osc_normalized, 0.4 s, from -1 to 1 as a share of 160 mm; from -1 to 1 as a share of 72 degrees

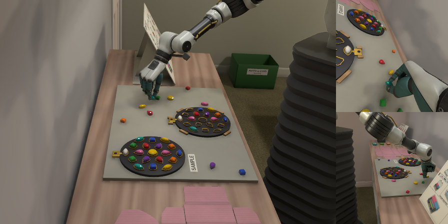R 345 -573 848, 0 0 -100, 100 0 0, 2, tips 15 34 125, 15 59 127, 6 44 69, -10 40 61, -22 39 56. Base. Camera 1304 328 1510, -67 -57 -49, -67 74 6

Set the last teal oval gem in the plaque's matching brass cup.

[-0.143, 0.345, 0.036, -0.003, -0.003, 0.390, 1.00, 0.000, 0.000, 0.000, 0.000, 0.000, 0.000, 0.000, 0.000, -0.010, 0.000, 0.006, -0.002, 0.000, 0.006, -0.005, 0.000, 0.000, 0.000]
